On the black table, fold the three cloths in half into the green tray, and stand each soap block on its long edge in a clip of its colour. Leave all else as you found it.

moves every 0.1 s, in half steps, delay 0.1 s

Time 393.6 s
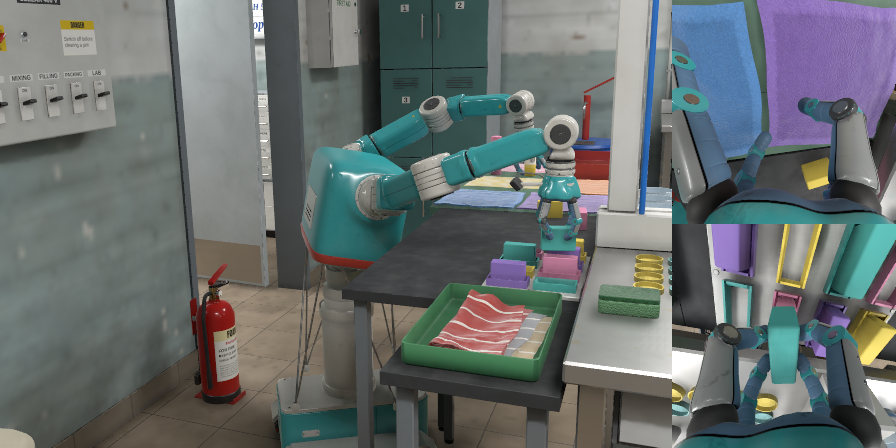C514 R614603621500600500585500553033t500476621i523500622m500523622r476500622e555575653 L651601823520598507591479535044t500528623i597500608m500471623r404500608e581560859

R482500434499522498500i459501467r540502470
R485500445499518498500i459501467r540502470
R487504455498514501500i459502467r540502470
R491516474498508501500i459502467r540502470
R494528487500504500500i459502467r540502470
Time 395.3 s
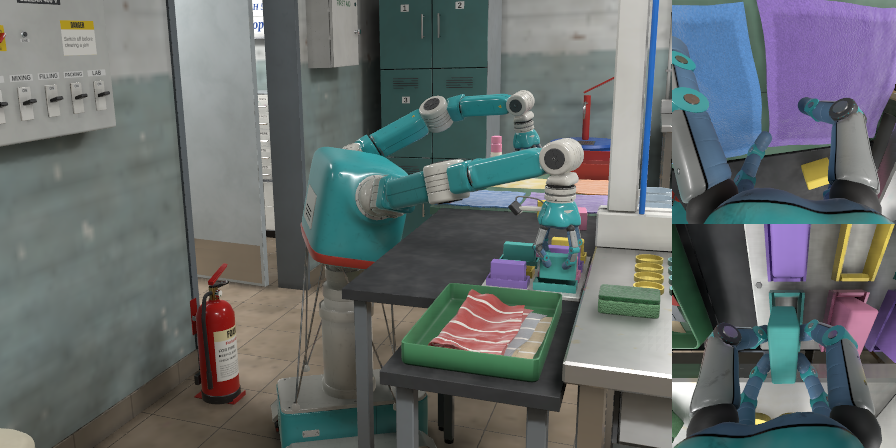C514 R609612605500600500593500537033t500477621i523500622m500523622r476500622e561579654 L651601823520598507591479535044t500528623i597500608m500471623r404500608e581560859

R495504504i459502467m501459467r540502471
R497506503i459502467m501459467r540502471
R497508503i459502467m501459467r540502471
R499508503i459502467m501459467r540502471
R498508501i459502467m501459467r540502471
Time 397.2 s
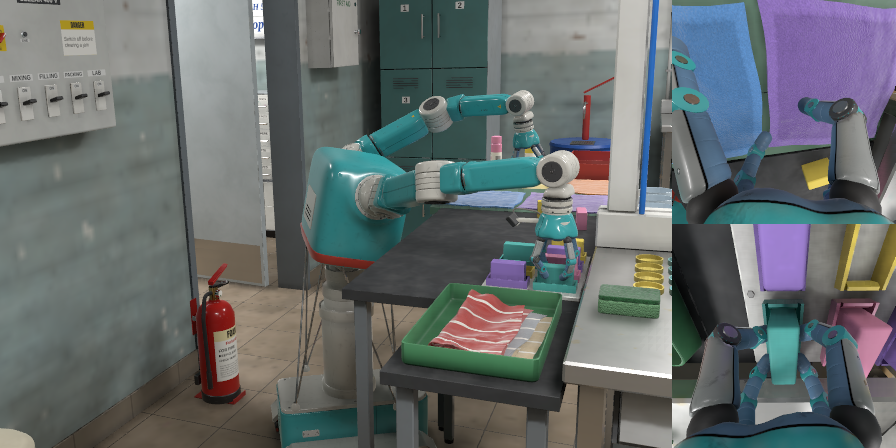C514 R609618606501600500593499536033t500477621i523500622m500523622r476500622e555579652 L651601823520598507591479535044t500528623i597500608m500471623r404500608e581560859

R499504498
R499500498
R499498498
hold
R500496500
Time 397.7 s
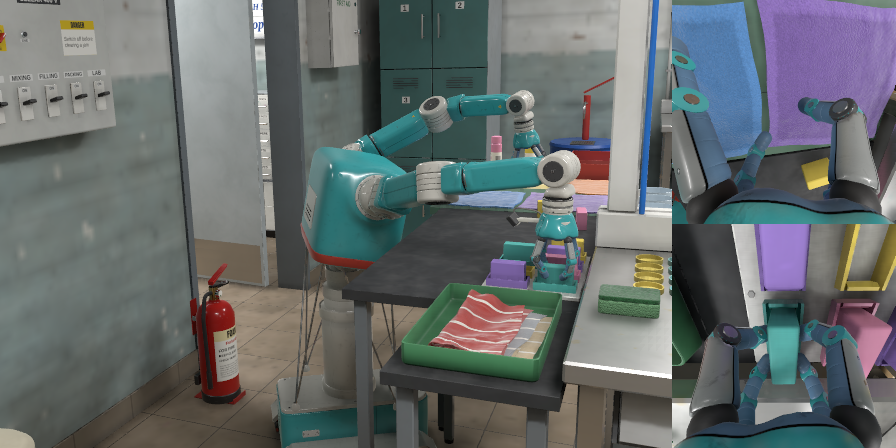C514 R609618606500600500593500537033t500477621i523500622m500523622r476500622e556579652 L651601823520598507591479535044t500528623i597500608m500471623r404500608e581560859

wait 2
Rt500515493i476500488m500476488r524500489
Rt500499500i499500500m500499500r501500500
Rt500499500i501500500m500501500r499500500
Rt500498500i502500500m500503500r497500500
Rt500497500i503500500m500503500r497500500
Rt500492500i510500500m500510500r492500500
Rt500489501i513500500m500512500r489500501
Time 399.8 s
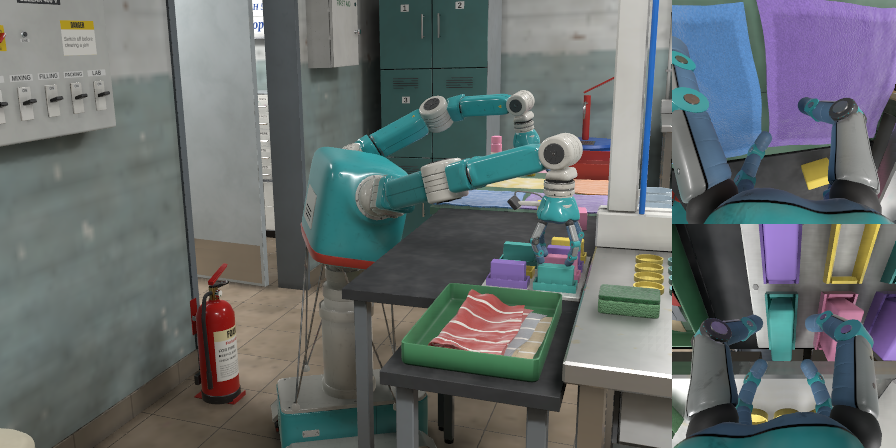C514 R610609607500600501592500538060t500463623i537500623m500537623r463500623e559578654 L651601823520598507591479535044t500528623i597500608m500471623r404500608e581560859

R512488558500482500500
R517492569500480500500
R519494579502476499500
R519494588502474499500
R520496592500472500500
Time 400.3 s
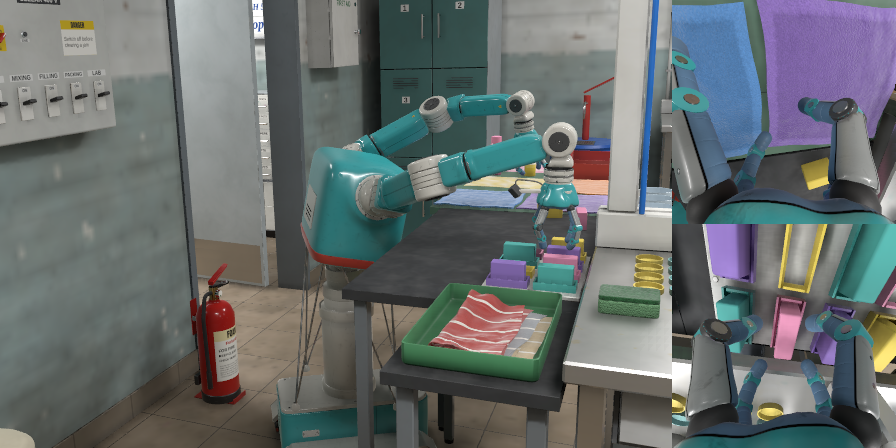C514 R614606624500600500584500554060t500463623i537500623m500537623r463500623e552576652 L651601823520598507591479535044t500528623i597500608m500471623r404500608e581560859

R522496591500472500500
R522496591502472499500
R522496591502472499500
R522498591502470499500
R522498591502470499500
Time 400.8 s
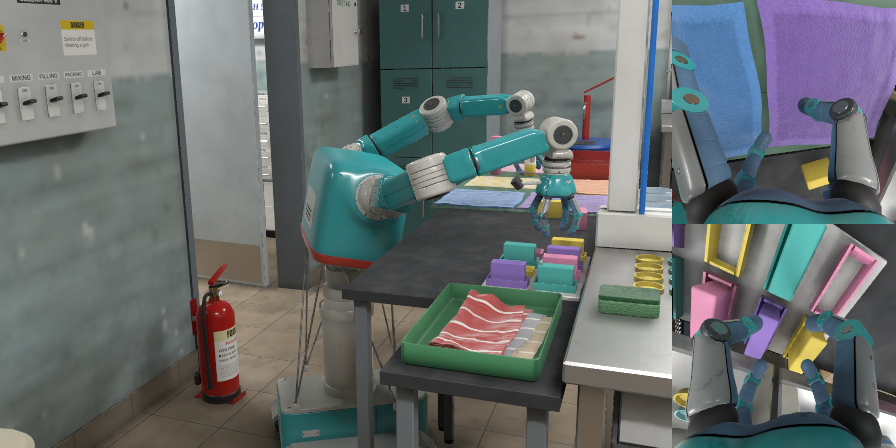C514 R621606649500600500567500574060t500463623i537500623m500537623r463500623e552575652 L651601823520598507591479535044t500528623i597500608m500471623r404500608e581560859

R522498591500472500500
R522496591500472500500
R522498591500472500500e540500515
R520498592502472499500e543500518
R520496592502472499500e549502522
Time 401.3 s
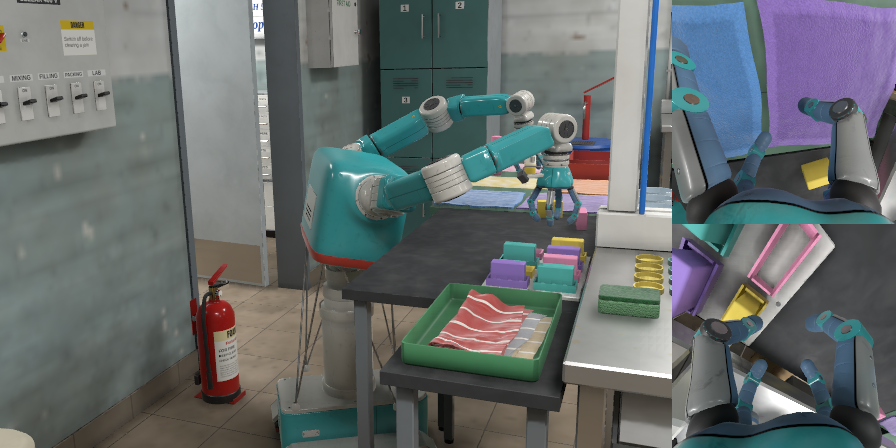C514 R628606673500600499544501590060t500463623i537500623m500537623r463500623e562577655 L651601823520598507591479535044t500528623i597500608m500471623r404500608e581560859

R521498589501472502500
R522498591500472500500
R522498591502472499500
R521496589502472499500
R523498588500472500500
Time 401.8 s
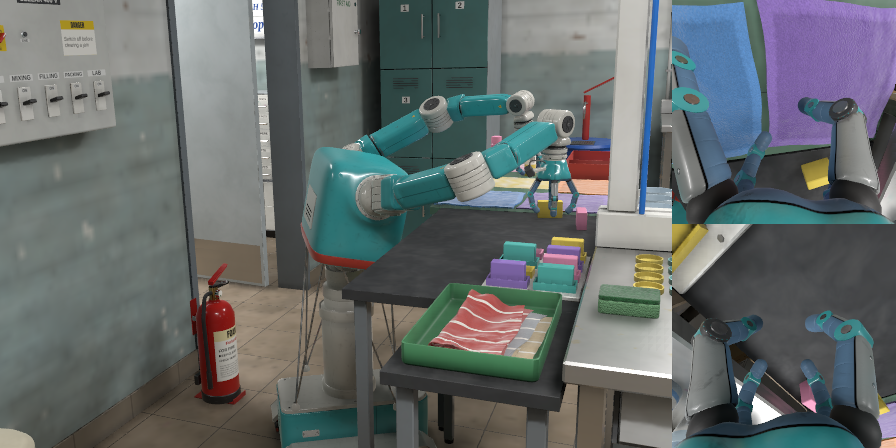C514 R634606698500600500519500598060t500463623i537500623m500537623r463500623e576578663 L651601823520598507591479535044t500528623i597500608m500471623r404500608e581560859

R522498591500472500500e552490549
R522498591500472500500e547484553
R522496591502472499500e544484555
R522498591502472499500e544486560
R522498591500472500500
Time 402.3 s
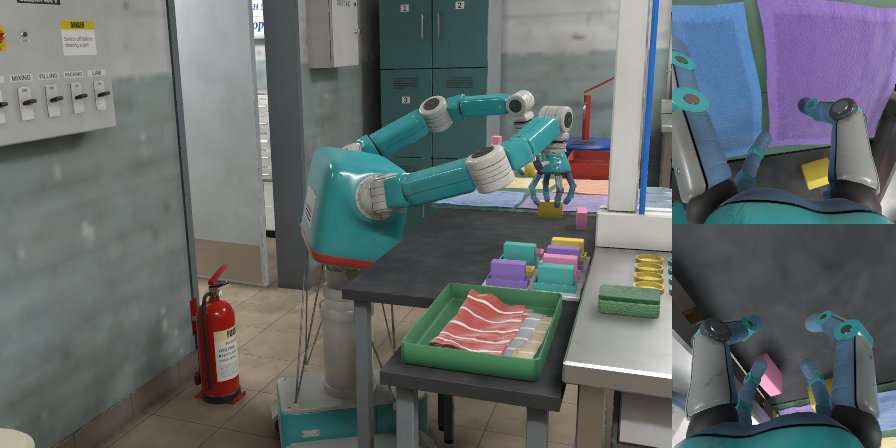C514 R641606723499600500493500600060t500463623i537500623m500537623r463500623e591576677 L651601823520598507591479535044t500528623i597500608m500471623r404500608e581560859

R522498591500472500500
R521498589500472500500e536490572
R521498589501472497500e531482576
R521496589501472497500e527488578
R522498584502472499500
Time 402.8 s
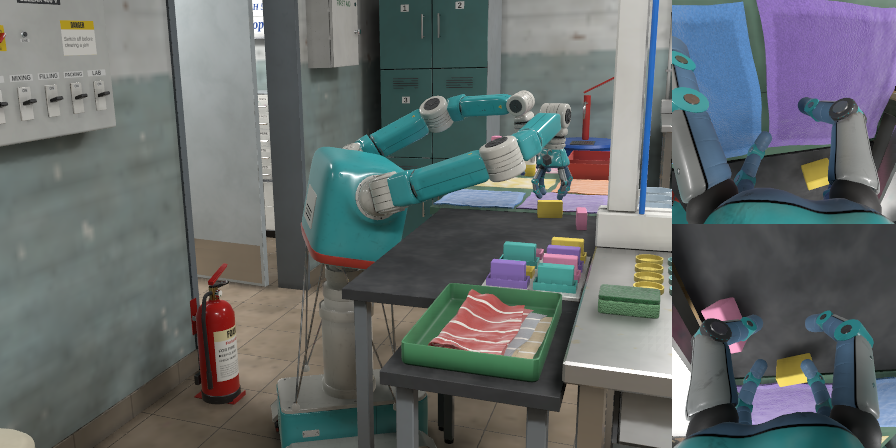C514 R648606747499600500467500594060t500463623i537500623m500537623r463500623e601572696 L651602823520598507591479535044t500528623i597500608m500471623r404500608e581560859

R521498578500476500500
R515496565500480500500
R511496550499484498500
R507496532501490497500
R504498520502494499500
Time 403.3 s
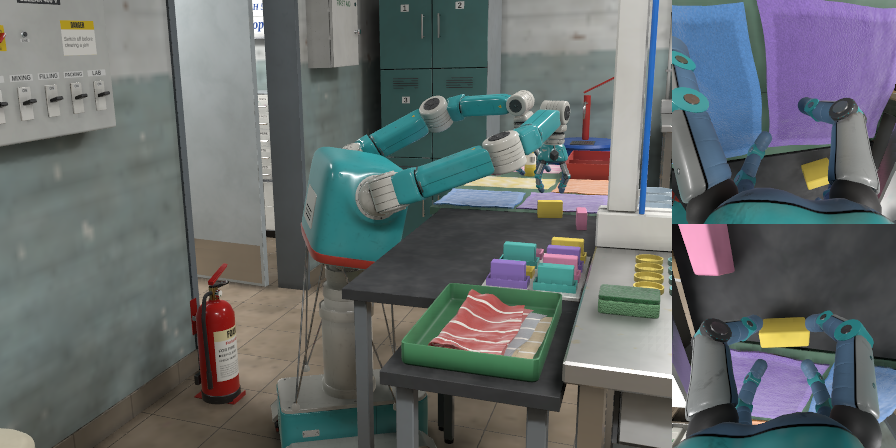C514 R653606767499600500447500585060t500463623i537500623m500537623r463500623e606572715 L651601823520598507591479535044t500528623i597500608m500471623r404500608e581560859

R500498511
hold
hold
hold
R497508499
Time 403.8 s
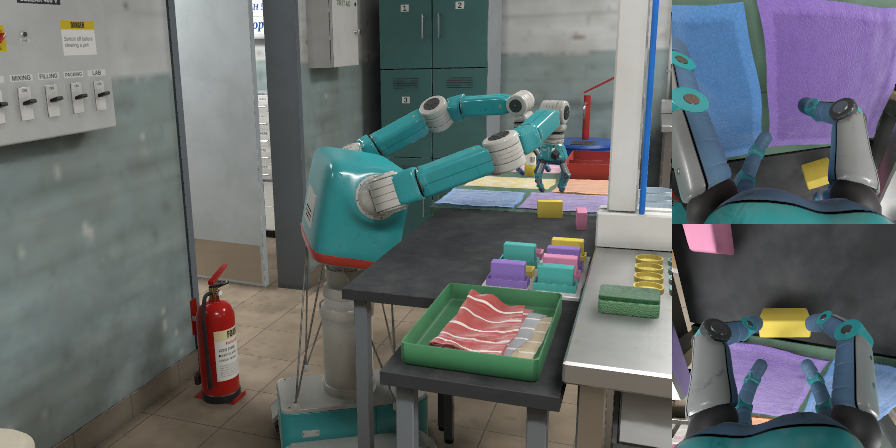C514 R654606770500600500445499584060t500463623i537500623m500537623r463500623e607572718 L651601823520598507591479535044t500528623i597500608m500471623r404500608e581560859

R497520499
R497532499
R496536502
R496534502
R498528501
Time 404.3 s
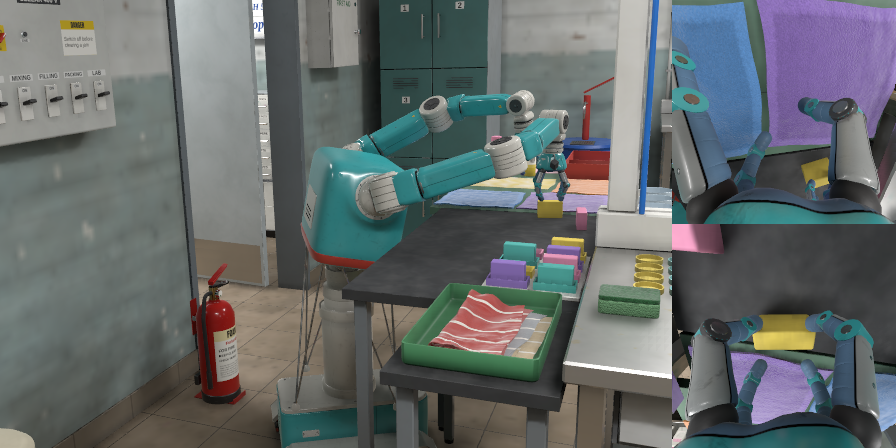C514 R654614770500600500445499584060t500463623i537500623m500537623r463500623e608575716 L651601823520598507591479535044t500528623i597500608m500471623r404500608e581560859

R497522499
R497520499
R498512501
R498506501
hold
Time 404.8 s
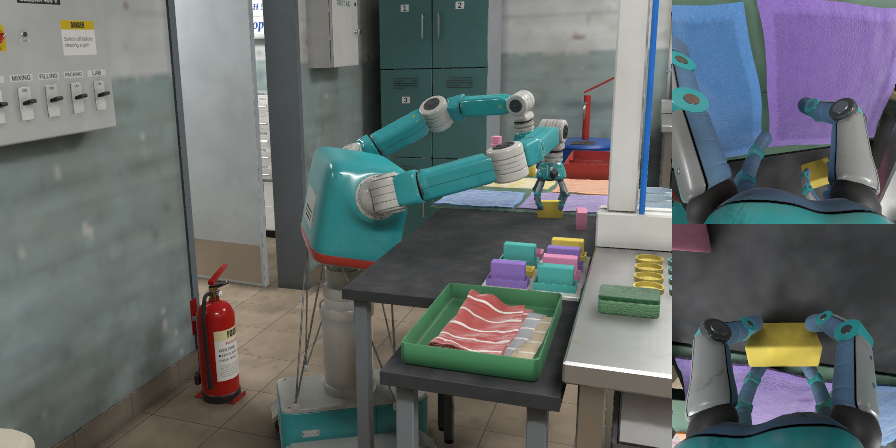C514 R654620770500600500445500584060t500463623i537500623m500537623r463500623e608579714 L651601823520598507591479535044t500528623i597500608m500471623r404500608e581560859

hold
hold
Rt500505500i495500500m500496500r505500500
hold
Rt500505500m500495500
Rt500505500i496500500m500496500r504500500
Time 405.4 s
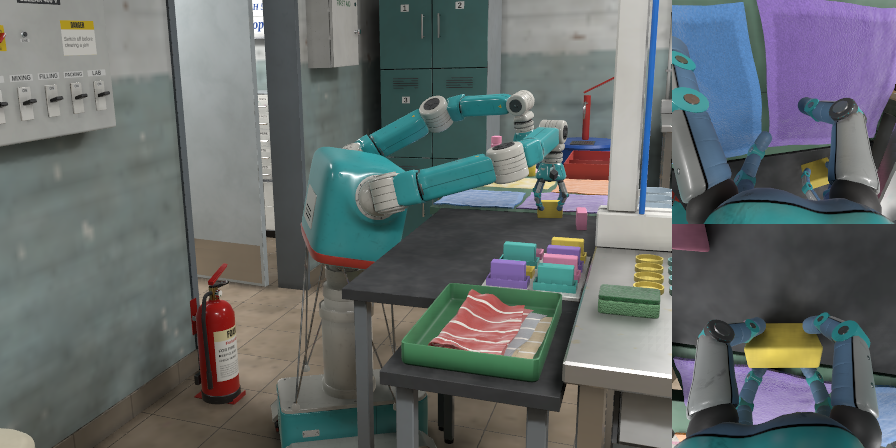C514 R654620770500600500445500584053t500467623i533500623m500534623r467500623e608579714 L651601823520598507591479535044t500528623i597500608m500471623r404500608e581560859

Rt500505500i496500500m500496500r504500500
Rt500505500i496500500m500496500r504500500
Rt500505500i496500500m500496500r504500500
Rt500505500i496500500m500496500r504500500
Rt500505500i496500500m500496500r504500500
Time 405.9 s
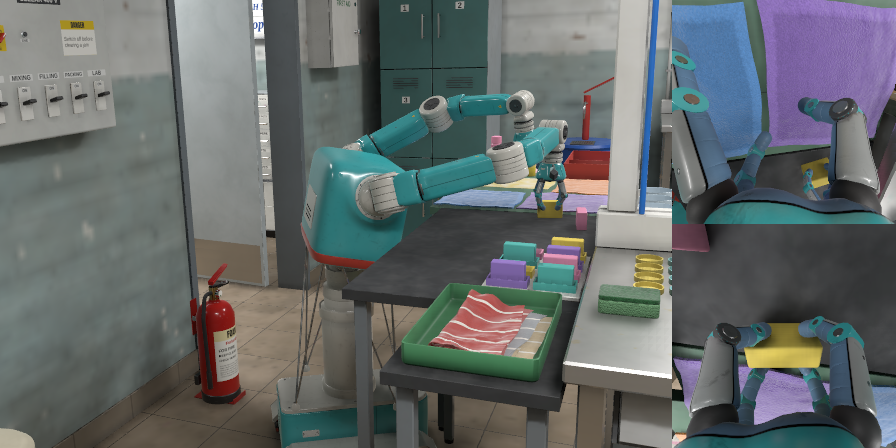C514 R654620770500600500445500584041t500474623i528500623m500529623r472500623e608579714 L651601823520598507591479535044t500528623i597500608m500471623r404500608e581560859

Rt500499500i496500500m500496500r499500500
Rt500499500i496500500m500501500r499500500
Ri498500500
Rt500515495i483500493m500482493r520500493
Rt500524488i470500483m500468483r533500483
Rt500522489i472500484m500470484r530500484
Rt500523487i469500481m500468481r532500481
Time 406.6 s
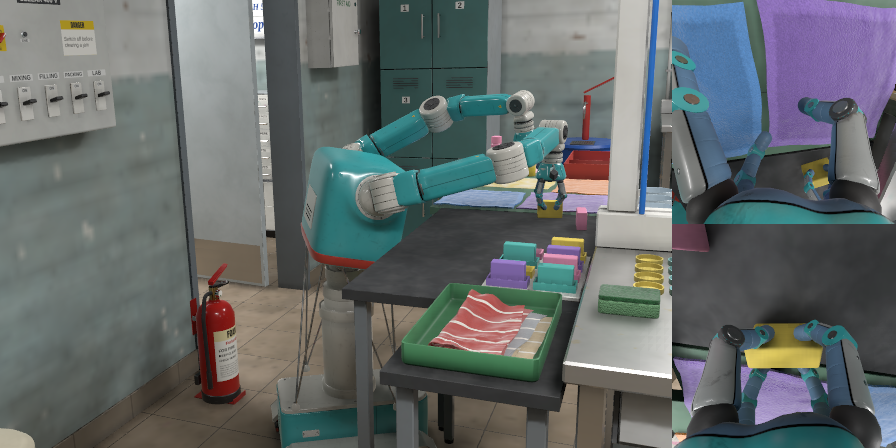C514 R654620770500600500445500584033t500478622i522500622m500525622r475500622e608579714 L651601823520598507591479535044t500528623i597500608m500471623r404500608e581560859

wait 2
R500488500
R500476500
R497460499
R497448499
R497440499t500525485i466500477m500465477r536500477
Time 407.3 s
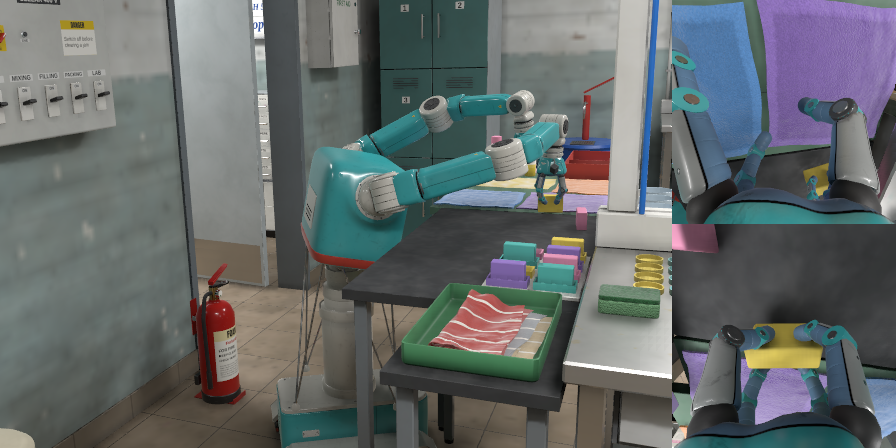C514 R654615770500600500445499584033t500478622i522500622m500525622r475500622e608577715 L651601823520598507591479535044t500528623i597500608m500471623r404500608e581560859

R495442493t500528482i463500473m500461473r539500473
R489456474500502500500t500530479i460500468m500459468r542500468
R481472456
R474484440500502500500t500530480
R470488430500504500500
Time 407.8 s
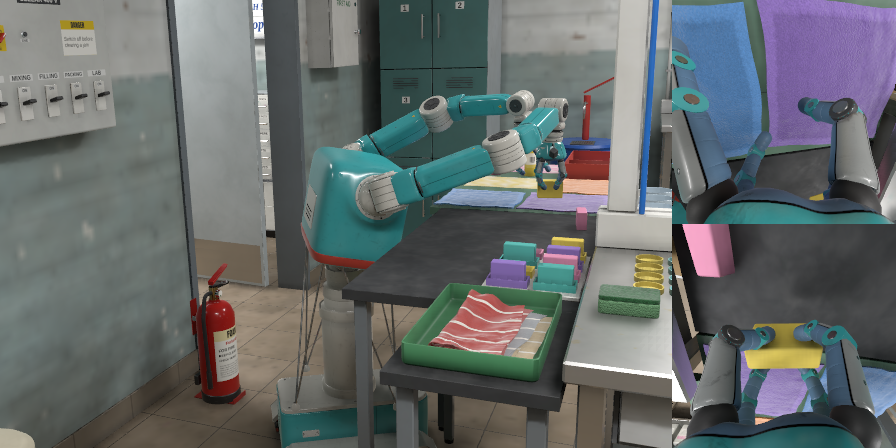C514 R651604763500600501446499584032t500479622i522500622m500525622r475500622e606571712 L651601823520598507591479535044t500528623i597500608m500471623r404500608e581560859

R466490421
R463492416498504501500
R462494414
R462494414500504500500
R462494412
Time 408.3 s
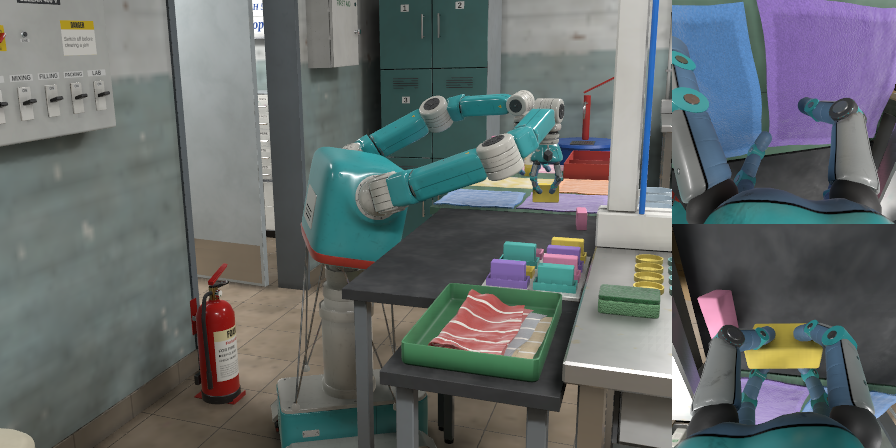C514 R642603741500600500449500586032t500479622i522500622m500525622r475500622e598571691 L651601823520598507591479535044t500528623i597500608m500471623r404500608e581560859

R462496412500504500500
R462496414
R462496414498504501500
R462496414
R462496414500504500500
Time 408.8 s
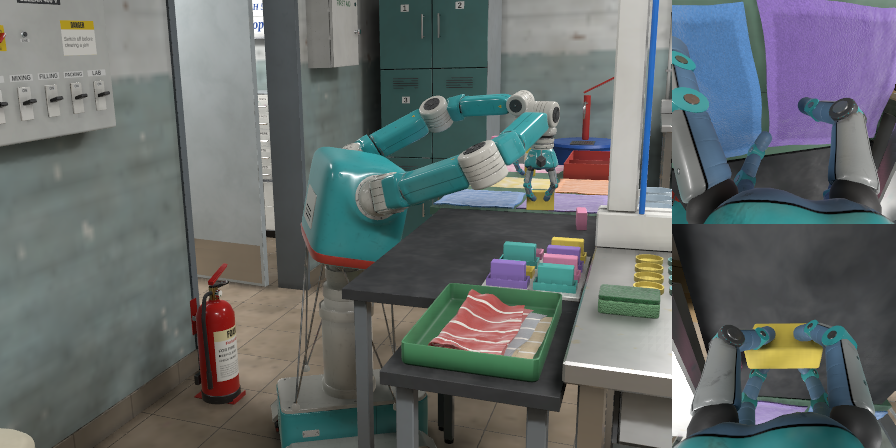C514 R631602717500600500452500588032t500479622i522500622m500525622r475500622e584573671 L651601823520598507591479535044t500528623i597500608m500471623r404500608e581560859

R462498414
R463496416500504500500
R463496416500504500500
R462496414500504500500
R462496414498504501500
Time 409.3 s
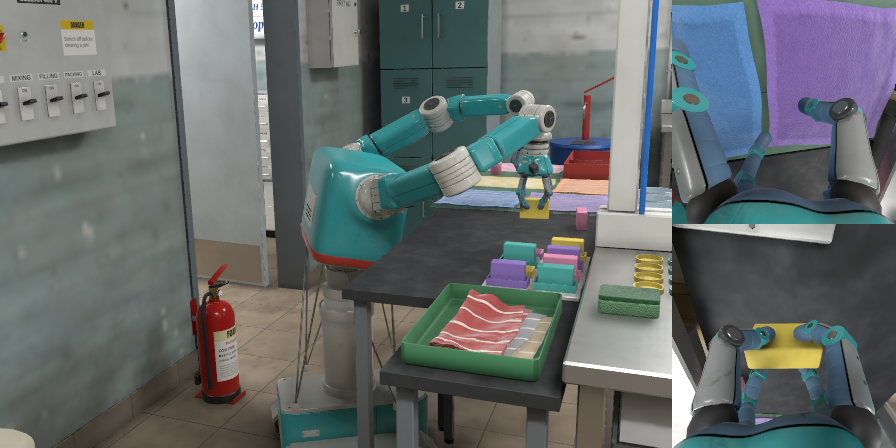C514 R621603694500600500455500589032t500479622i522500622m500525622r475500622e566574658 L651601823520598507591479535044t500528623i597500608m500471623r404500608e581560859

R462496414
R464496413500504500500
R464496413500504500500
R462496414500504500500
R462496414500504500500e448506490
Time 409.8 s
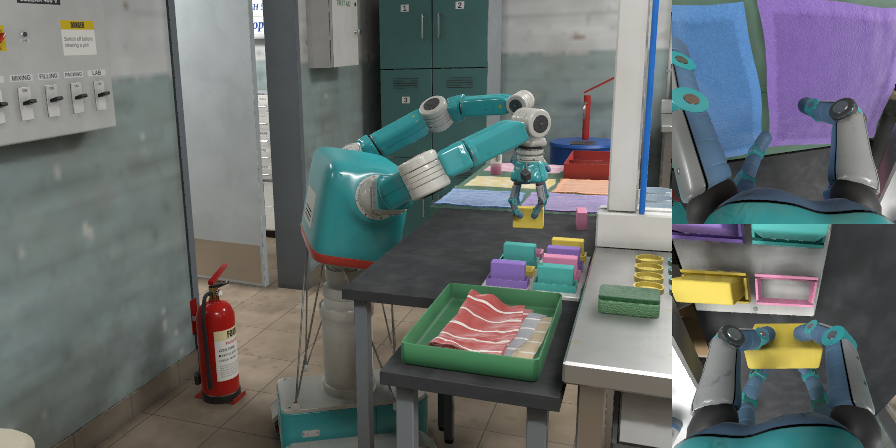C514 R611602671500600500458500591032t500479622i522500622m500525622r475500622e548574652 L651601823520598507591479535044t500528623i597500608m500471623r404500608e581560859

R464498413
R464498413500502500500
R462498414498504501500t500529481i460501469m501458468r542501468
R463498416498504501500
R466500423498504501500
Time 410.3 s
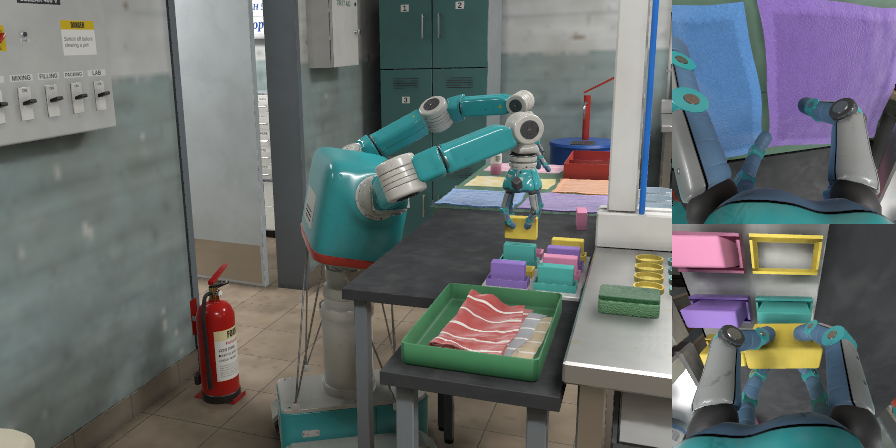C514 R601603647500600501461499592032t500479622i522500622m500525622r475500622e535575650 L651601823520598507591479535044t500528623i597500608m500471623r404500608e581560859

R471500434i460501469m501458468r542501468
R477500447499502498500i460501469m501458468r542501468
R482504458i460501469m501458468r542501468
R488516473500502500500i460501469m501458468r542501468
R493528484i460501469m501458468r542501468
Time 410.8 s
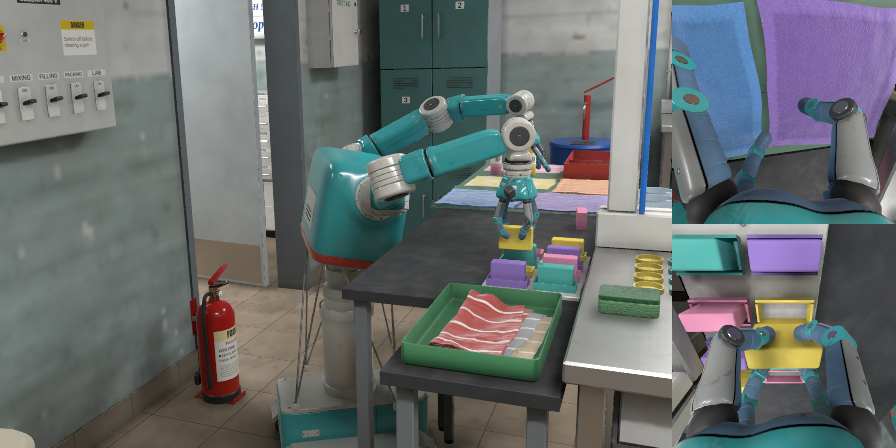C514 R595604632500600500463500593032t500479622i522500622m500525622r475500622e529575650 L651601823520598507591479535044t500528623i597500608m500471623r404500608e581560859

R496530495i460501469m501458468r542501468
R497524499i460501469m501458468r542501468
R498516501i460501469m501458468r542501468
R498510501i460502469m501458468r542501468
Ri460502469m502458468r542502468
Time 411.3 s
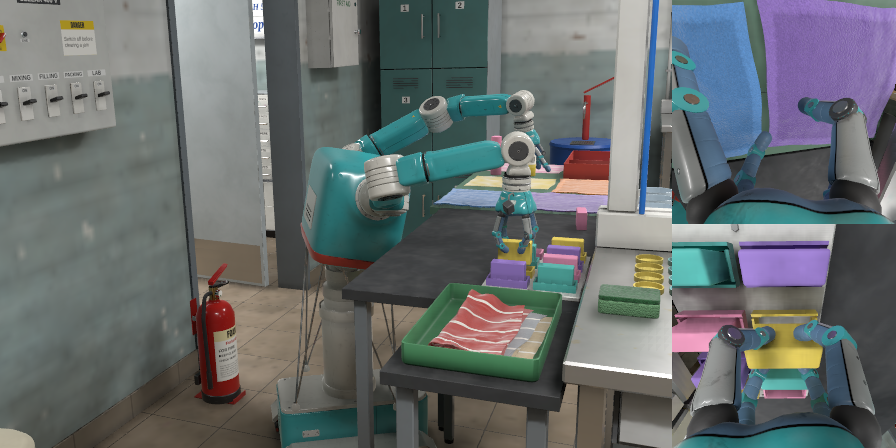C514 R594612631500600500463500593032t500479622i522500622m500525622r475500622e527575650 L651601823520598507591479535044t500528623i597500608m500471623r404500608e581560859

Ri460502469m502458468r542502468
Ri460502469m502458468r542502468
Ri460502469m502458468r542502468
Ri460502469m502458468r542502467
R498500501i460502469m502458468r542502467
R498502501i460502469m502458468r542502467
R498504501i460502469m502458468r542502467
R498506501500498500500i460502469m502458468r542502467
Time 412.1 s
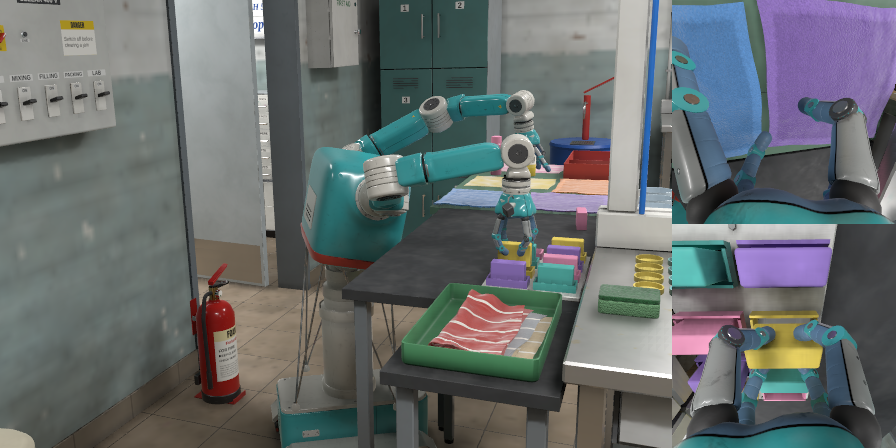C514 R594613631500600500463500593032t500479622i522500622m500525622r475500622e527575650 L651601823520598507591479535044t500528623i597500608m500471623r404500608e581560859

R498506501i460502469m502458468r542502467
R498506501i460502468m502458467r542502467
R498508501i460502468m502458467r542502467
R498510501i460502468m502458467r542502467
R498510501i460502469m502458468r542502468
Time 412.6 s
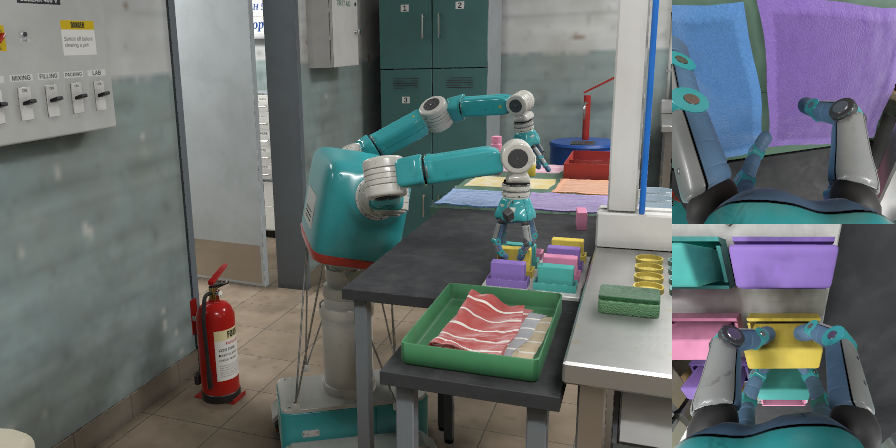C514 R594615631500600500463500593032t500479622i522500622m500525622r475500622e526575651 L651601823520598507591479535044t500528623i597500608m500471623r404500608e581560859

R500510500i460502469m502458468r542502468
R500512500i460502469m502458468r542502468
R498512501i460502469m502458468r542502468
R498512501i460502468m502458467r542502467
R498512501i461502470m502459468r542502468
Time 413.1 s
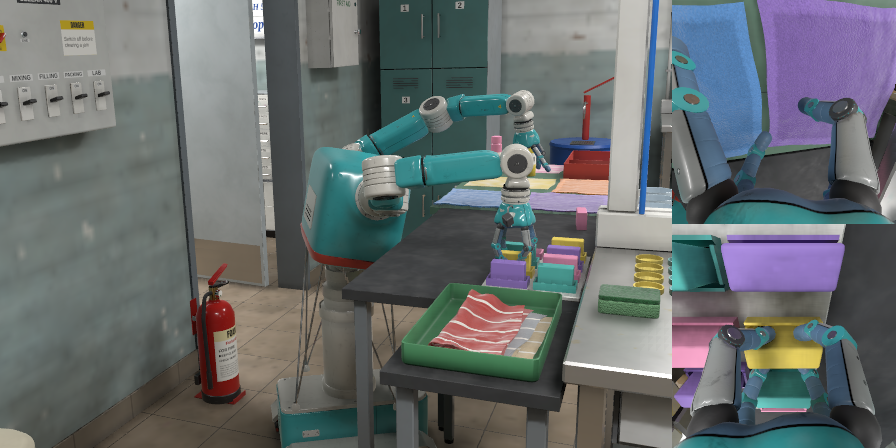C514 R594618631500600500463500593032t500479622i522500622m500525622r475500622e525575651 L651601823520598507591479535044t500528623i597500608m500471623r404500608e581560859

R498514501i461502469m502459468r542502467
R498516501i461502470m502459468r541502468
Rt500530480i460500469m500459469r541500469
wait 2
R500514500
R500510500
R500508500
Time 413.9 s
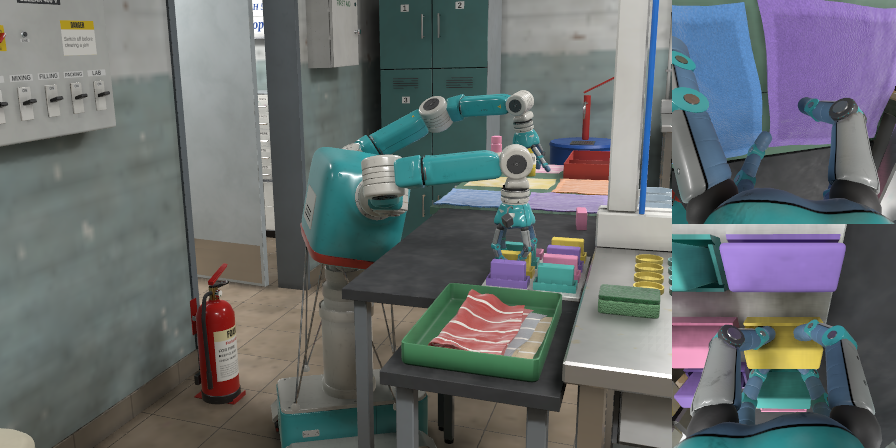C514 R594618631500600500463500593032t500479622i522500622m500525622r475500622e525575651 L651601823520598507591479535044t500528623i597500608m500471623r404500608e581560859

R500504500
R500502500
R498498501
hold
R498496501
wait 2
Rt500517492i477500488m500476488r525500488
Rt500501500i499500500m500499500r501500500
Rt500499500i501500500m500501500r499500500
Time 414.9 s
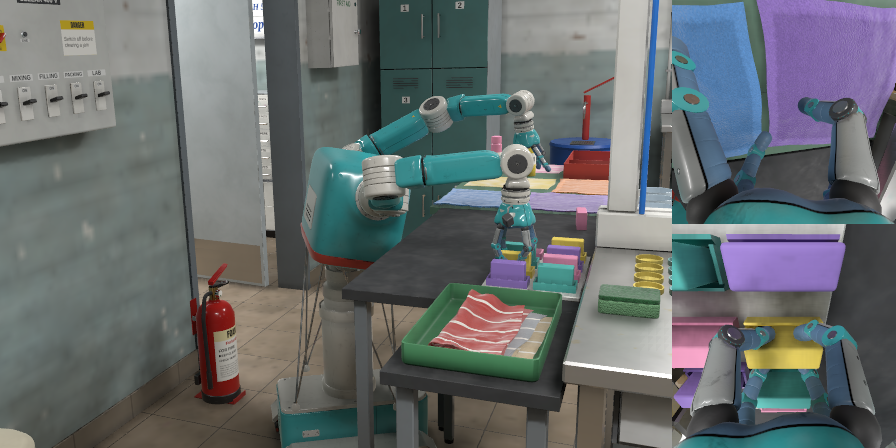C514 R594618631500600500463500593033t500478622i522500622m500525622r475500622e525575651 L651601823520598507591479535044t500528623i597500608m500471623r404500608e581560859

R500498500t500498500i503500500m500503500r498500500
Rt500497500i503500500m500503500r497500500
Rt500491500i509500500m500508500r492500500
Rt500487500i513500500m500512500r488500500
Rt500488500m500509500r491500500
Rt500494500i506500500m500504500r496500500
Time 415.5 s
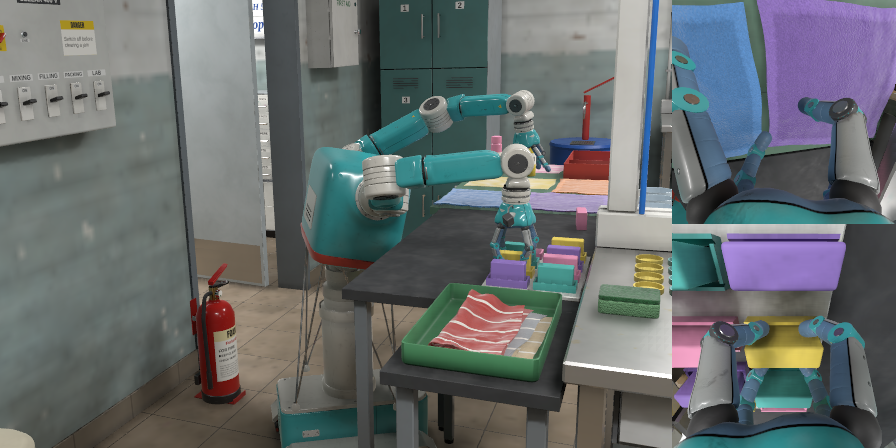C514 R594618631500600500463500593051t500468623i531500623m500533623r467500623e526575651 L651601823520598507591479535044t500528623i597500608m500471623r404500608e581560859

Rt500499500
Rr501500500
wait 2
R497488499
R497478499
R498462501
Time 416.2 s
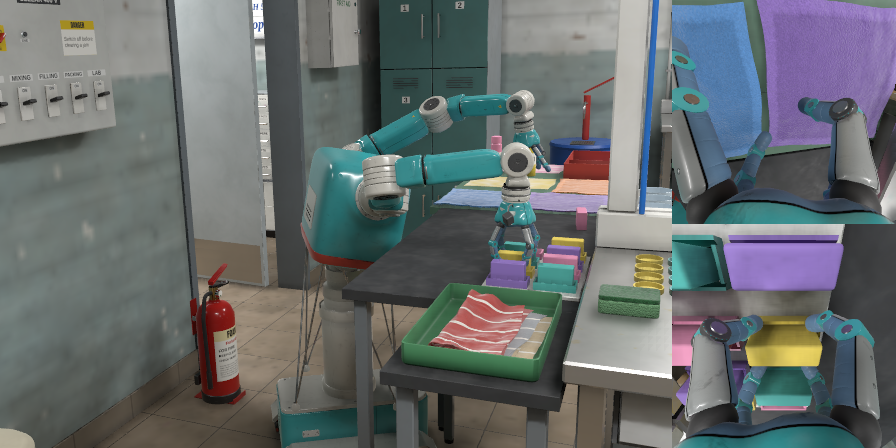C514 R594617631500600500463500593061t500463623i537500623m500537623r463500623e526574651 L651601823520598507591479535044t500528623i597500608m500471623r404500608e581560859

R501452502
R509456516
R520468531
R528480544500498500500
R534488553r501500500
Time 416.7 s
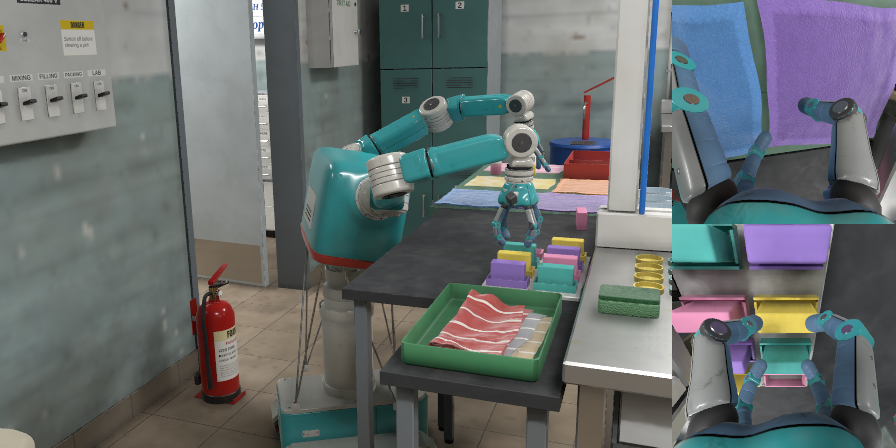C514 R597607635500600500462500593061t500463623i537500623m500537623r463500623e529574651 L651601823520598507591479535044t500528623i597500608m500471623r404500608e581560859

R541492563500498500500t500504499i494500499m500494499r506500499
R546494571500496500500t500500501i500500501m500500501r501500500
R549496577m500500501r499500500
R549496577502498499500t500499501i502500501
R549496577502498499500
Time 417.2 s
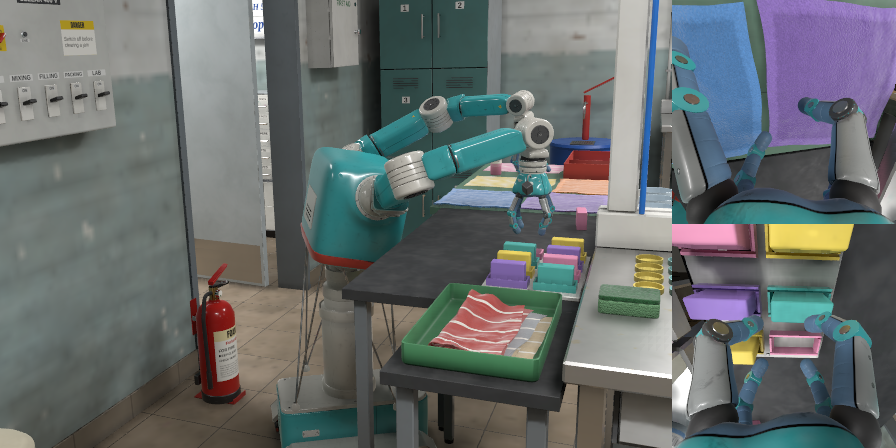C514 R610606654500600500460500592059t500463624i536500623m500536623r465500623e540574651 L651601823520598507591479535044t500528623i597500608m500471623r404500608e581560859

R549498577500496500500m500499500r500500501
R549498577
R549498577500498500500
R548498575502498499500e564500522
R548498575502496499500i499500500
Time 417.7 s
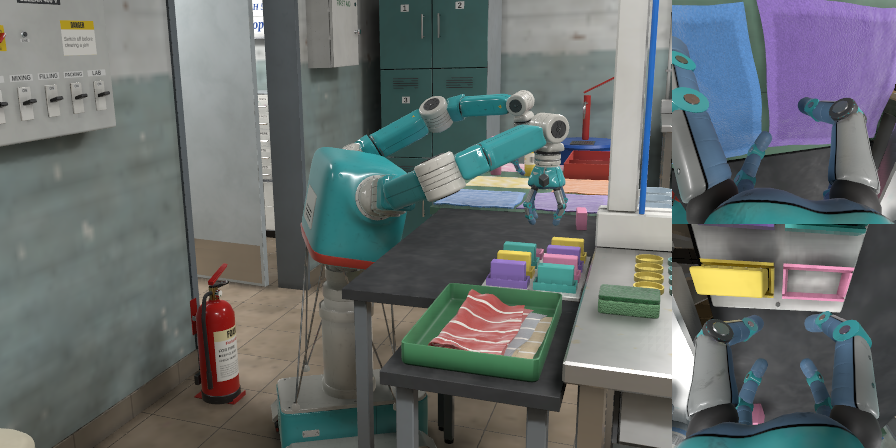C514 R624606675499600500458500591059t500464624i536500623m500536623r464500624e557575654 L651601823520598507591479535044t500528623i597500608m500471623r404500608e581560859

R549496577
R549498577499498498500
R549498577499498498500
R548498575500496500500
R550498574
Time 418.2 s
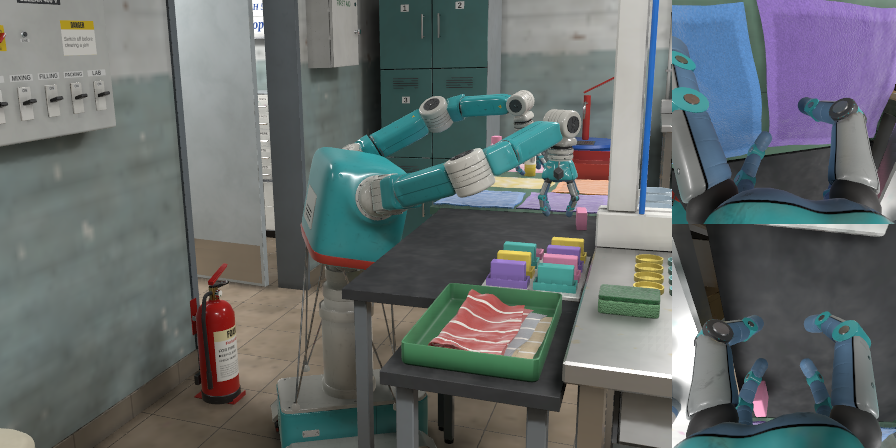C514 R638606696500600500455500589058t500464624i536500623m500536623r464500624e575575663 L651601823520598507591479535044t500528623i597500608m500471623r404500608e581560859

R551496576502498499500t500501500
R549496577501498497500
R549498577499496498500
R549498577500496500500
R548498575
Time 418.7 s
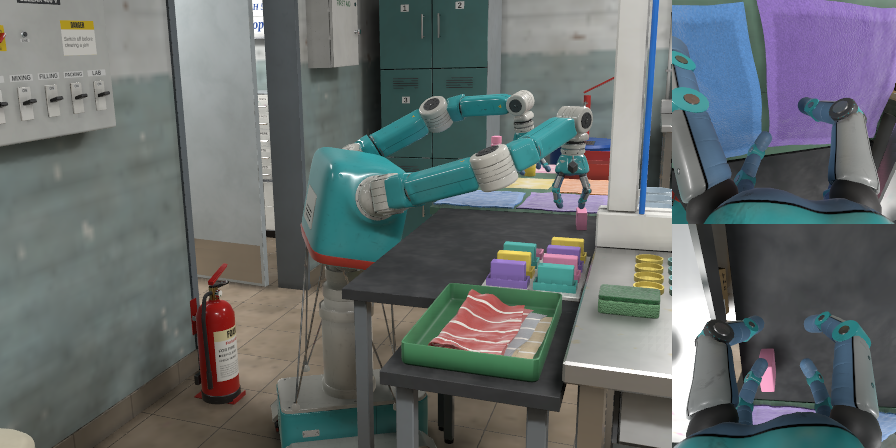C514 R652606716500600500453500588058t500465624i536500623m500536623r464500624e592576679 L651601823520598507591479535044t500528623i597500608m500471623r404500608e581560859

R546498571500498500500
R541496565499498498500i499500500m500499500r501500500
R535498555501498497500
R527496541501498497500
R518496527
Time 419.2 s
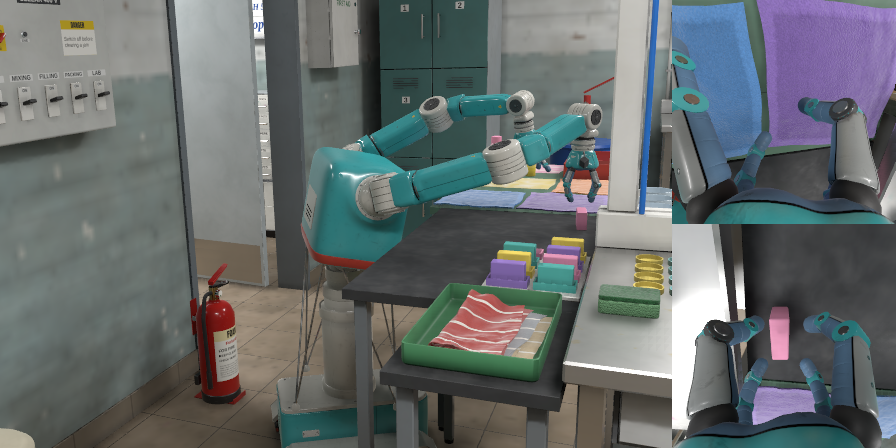C514 R664606733500600500451500587057t500465624i535500623m500535623r465500624e603576698 L651601823520598507591479535044t500528623i597500608m500471623r404500608e581560859

R510496518
R504498509
hold
hold
hold
R497508499
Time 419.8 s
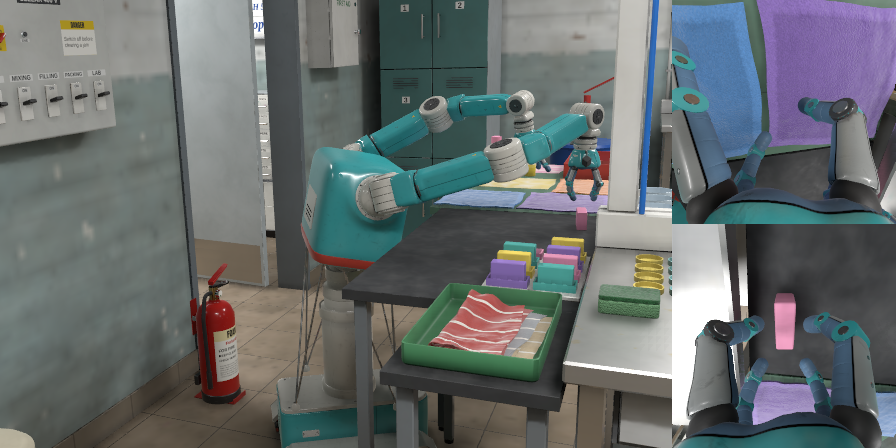C514 R666606737500600500451500587057t500465624i535500623m500535623r465500624e605575704 L651601823520598507591479535044t500528623i597500608m500471623r404500608e581560859

R497520499
R497530499
R496536500500502500500
R496534502
R497528499
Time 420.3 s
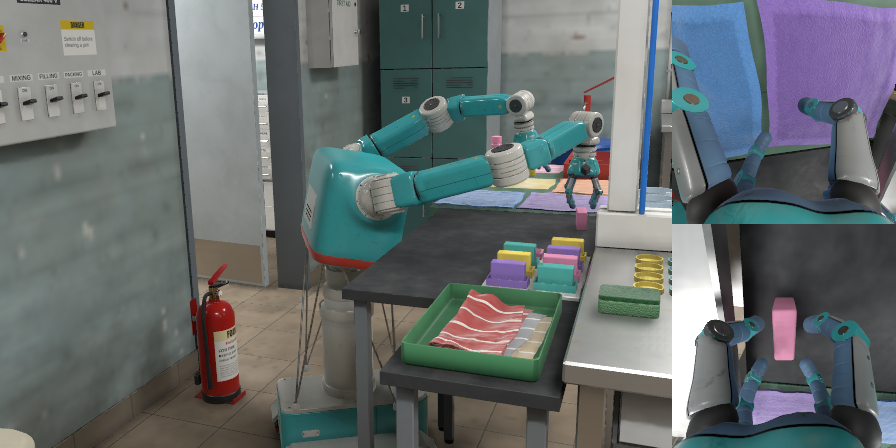C514 R666613737500600500451500587057t500465624i535500623m500535623r465500624e605579702 L651601823520598507591479535044t500528623i597500608m500471623r404500608e581560859

R497522499
R498520501
R498514501
R498506501
hold
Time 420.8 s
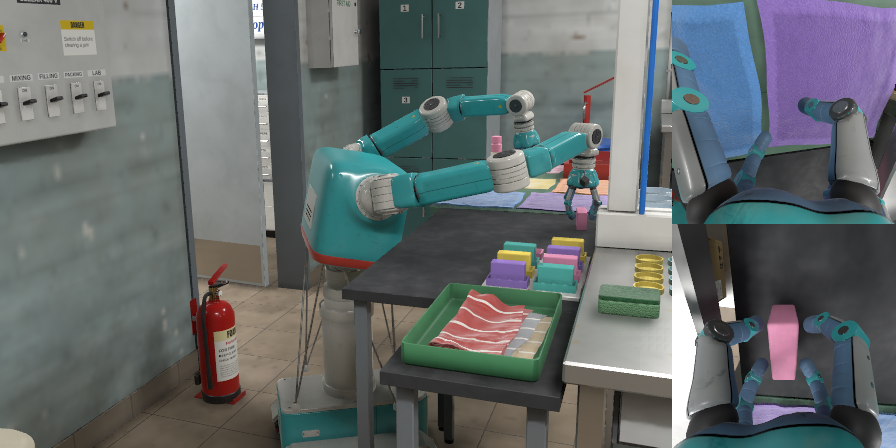C514 R666620737500600500452500588057t500465624i535500623m500535623r465500624e606582700 L651601823520598507591479535044t500528623i597500608m500471623r404500608e581560859

hold
R500498500
hold
Rt500505500i495500500m500495500r505500500
Rt500506500m500494500r506500500
Rt500506500i495500500r506500500
